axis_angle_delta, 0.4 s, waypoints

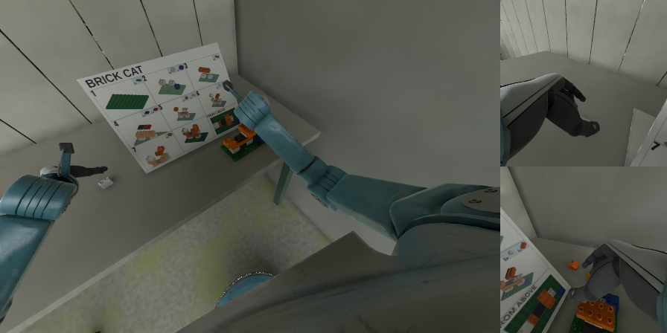R 655 -243 109, 66 18 -72, 26 -97 0, 34, tips 15 13 125, 15 81 126, 6 43 74. L 630 271 87, 63 -32 -71, -45 -90 1, 34, tips 15 -13 124, 15 -80 125, 7 -44 74. Base. Camera 184 -31 486, 53 -25 -81, -43 -90 0

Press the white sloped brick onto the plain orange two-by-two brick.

right position: 8.4 -8.0 -1.6; rotation: 0.32 -0.94 -0.15 3.0; gripper: 3.5; thumb: 0.0 0.0 0.0; index: 0.0 0.0 0.0; middle: 0.0 0.0 0.0
left position: 0.0 -0.1 -2.1; rotation: 0.02 -0.04 1.00 27.2; gripper: 3.4; thumb: 0.1 0.0 0.0; index: 0.0 -0.1 0.0; middle: 0.0 0.0 0.0
base: 0.0 0.0 0.0
